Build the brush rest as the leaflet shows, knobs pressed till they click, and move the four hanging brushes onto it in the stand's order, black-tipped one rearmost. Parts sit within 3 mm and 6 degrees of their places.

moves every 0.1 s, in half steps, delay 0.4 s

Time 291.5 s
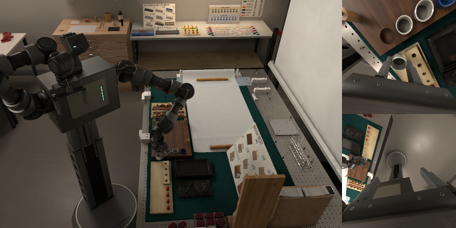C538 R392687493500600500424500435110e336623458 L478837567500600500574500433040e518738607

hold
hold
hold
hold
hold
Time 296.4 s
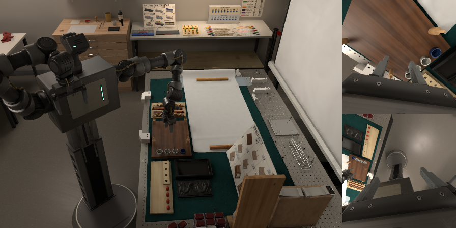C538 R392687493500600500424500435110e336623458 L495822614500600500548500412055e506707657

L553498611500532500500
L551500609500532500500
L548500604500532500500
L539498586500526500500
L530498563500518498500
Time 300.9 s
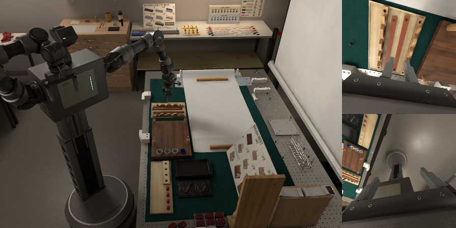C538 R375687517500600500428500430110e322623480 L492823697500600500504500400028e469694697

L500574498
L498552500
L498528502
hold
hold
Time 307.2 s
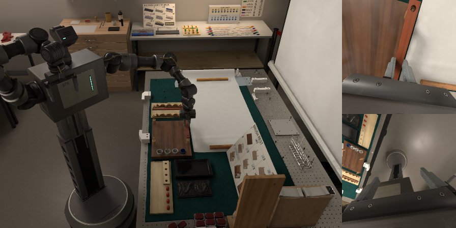C538 R375687518500600500428500430110e322623480 L526829631500600500600500504019e492721665

hold
L500502500
hold
hold
L500500500
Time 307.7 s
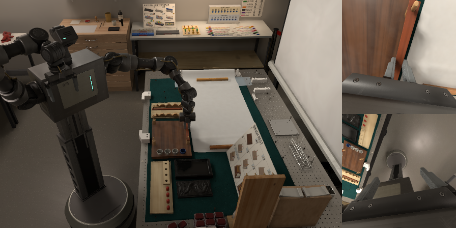C538 R375687517500600500428500430110e322623480 L526836631500600500600500505019e492725662

hold
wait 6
L500500500500500500510
L500500500500500500508
hold
hold
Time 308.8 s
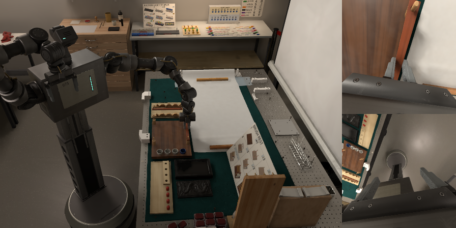C538 R375687517500600500428500430110e322623480 L526836631500600500600500505019e492725662

hold
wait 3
L500476502
L497452505500502500500
L492442519500510500500
L482450537500522500500
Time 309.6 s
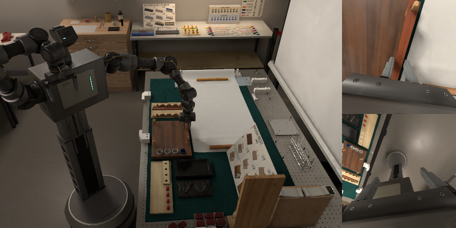C538 R375687517500600500428500430110e322623480 L526836631500600500600500505027e492725662

L473464554500532500500
L468480565500538500500
L465492572500542500500
L464498574500544502500
L465498572500542502500
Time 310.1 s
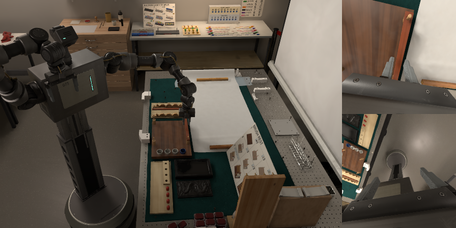C538 R375687517500600500428500430110e322623480 L524826634500600500600500498027e491719669

L465498570500542500500
L467498573500542500500
L465500572500542500500
L467500573500542500500
L465500570500542500500
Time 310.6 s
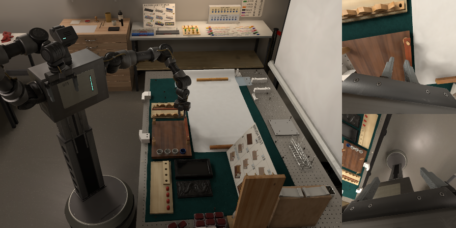C538 R375687518500600500428500430110e322623480 L516824651500600500593500464027e484711681

L467500571500542500500
L465500570500542500500
L464498574500542500500
L465498572500542500500
L467498571500542500500
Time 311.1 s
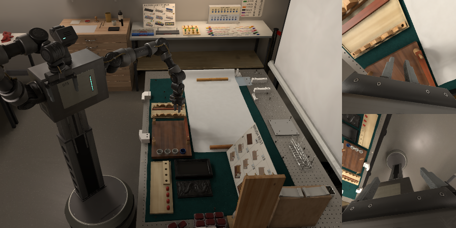C538 R375687518500600500428500430110e322623480 L508824668500600500575500434027e478704690

L465500572500542500500e480482518
L465500572500542500500
L467504571498542500500
L467518569500540500500
L468536565500538500500
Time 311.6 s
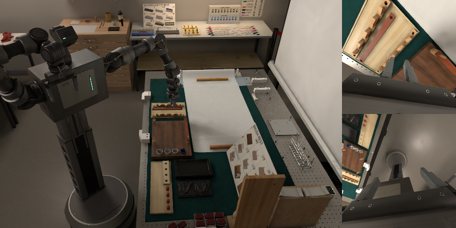C538 R375687518500600500428500430110e322623480 L500824686500600500547500412027e473698694

L475566554500532500500
L481586541500524500500
L489586522500514500500
L494568509
L498538502
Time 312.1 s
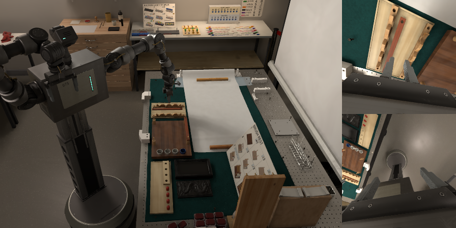C538 R375687518500600500428500430110e322624480 L491827702500600500515500401027e471698696

L498514500
hold
hold
hold
hold
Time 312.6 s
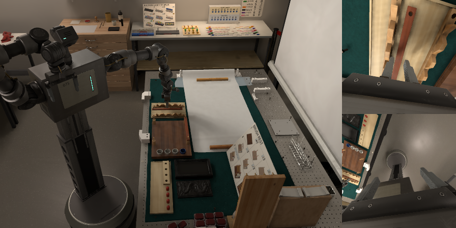C538 R376687518500600500428500430110e322624480 L489844708500600500503500400027e477715689

hold
hold
hold
L500512498
L501526496
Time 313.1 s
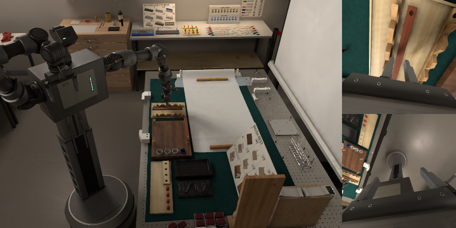C538 R375687517500600500428500430110e322624480 L489844708500600500503500400027e477715689

L501534494
L500530498
L500518500
hold
hold
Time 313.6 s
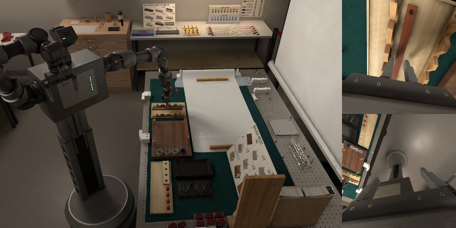C538 R375687517500600500428500430110e322624480 L489847708500600500503500400027e478717688

hold
hold
L500500500500500500473
hold
hold
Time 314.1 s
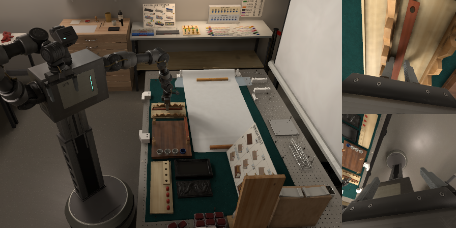C538 R375687518500600500428500430110e322624480 L489850708500600500503500400027e478722686

hold
hold
hold
hold
hold
L500472500
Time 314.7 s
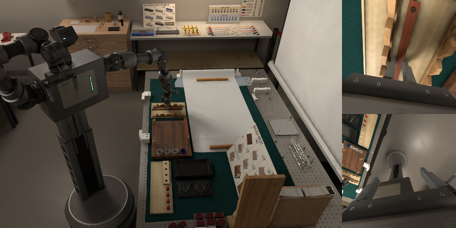C538 R375687518500600500428500430110e322624480 L489850708500600500503500400019e478722686

L500442500
L500408500
L498396491500496500500
L495404476500486500500
L490424457500476500500
L487454442498468502500
L487474432498462502500
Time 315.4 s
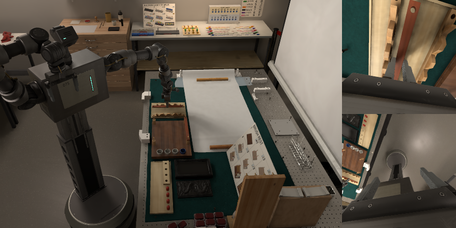C538 R376687518500600500428500430110e322624480 L489841708500600500503500400019e476711690

L486490428500458502500
L487496426500458500500
L487498426500458500500
L484498427500458500500
L484498427500460500500
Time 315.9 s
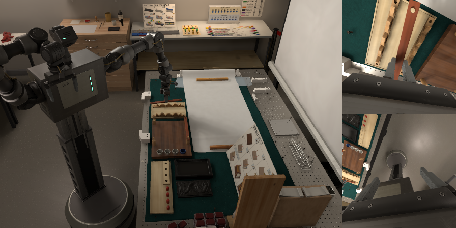C538 R375687517500600500428500430110e322624480 L487825697500600500524500403019e470694697

L485498425500460500500
L484498427500458502500
L487498426500458502500
L484500427500458500500
L484500427500458500500
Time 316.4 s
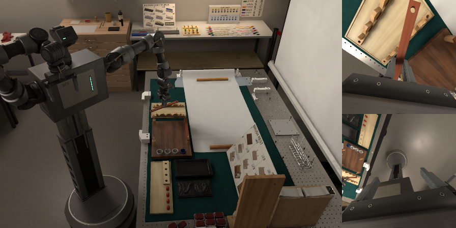C538 R375687518500600500428500430110e322624480 L483824680500600500556500417019e471695696

L484498427500458500500
L486498428500458500500
L484498427500458500500
L484500427500458500500
L485498425500458500500
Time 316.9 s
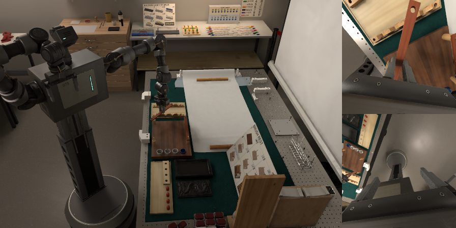C538 R375687518500600500428500430110e322624480 L480824662500600500581500442019e474700693

L486498428500460500500
L486498428500460500500
L486500432500462500500
L487500442500466500500
L490498459500476500500
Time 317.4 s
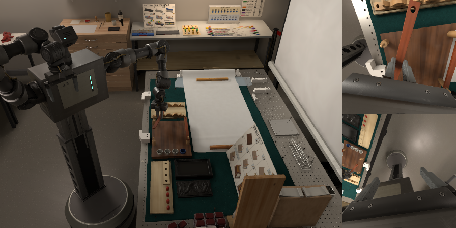C538 R375687518500600500428500430110e322624480 L476824645500600500596500473019e480708687

L497498477500486500500
hold
hold
L498500502
hold
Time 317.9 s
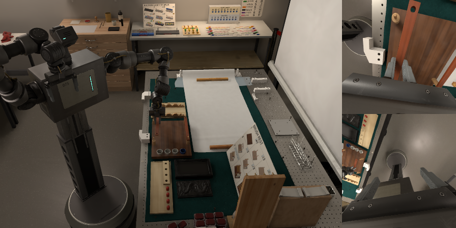C538 R375687517500600500428500430110e322624480 L473823630500600500600500502019e485716678

hold
hold
L482502498
L466506497
L462512496
L472516498
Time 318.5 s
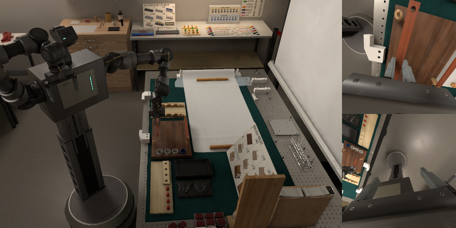C538 R375687517500600500428500430110e322624480 L473823629500600500600500504019e486717678

L484518499
L494520499
L498520500
L500522500
L500524500
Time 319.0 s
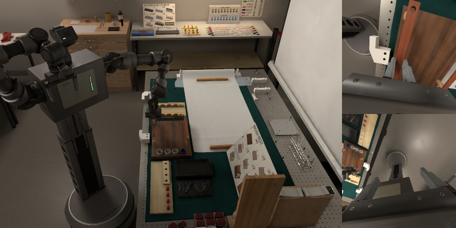C538 R375687517500600500428500430110e322624480 L467826628500600500600500504019e486720676

L500528500
L498530502
L500526500
L500516500
L500506500
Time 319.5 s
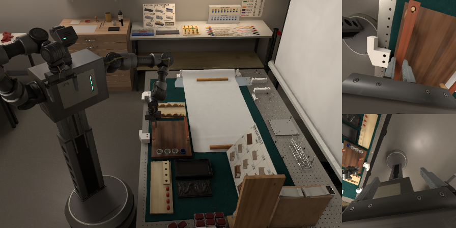C538 R375687518500600500428500430110e322624480 L466831628500600500600500504019e486723675

hold
hold
L500500500500500500510
L500500500500500500508
hold
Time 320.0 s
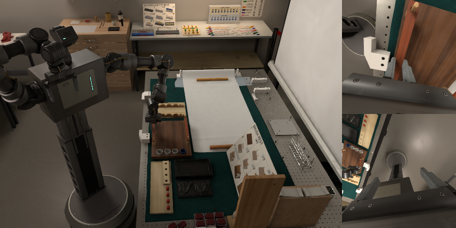C538 R375687517500600500428500430110e322624480 L466836628500600500600500504019e486726674

hold
hold
hold
hold
hold
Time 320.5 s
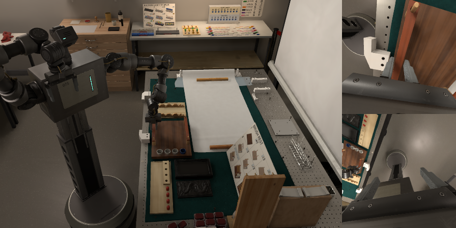C538 R375687517500600500428500430110e322624480 L466836628500600500600500504027e486726674

L500476500500500500503
L502452502500502500500
L505442513500512500500
L511452527500522500500
L518468541500532500500
L521480547500536500500
L524490552500540500500
L524496552500542500500
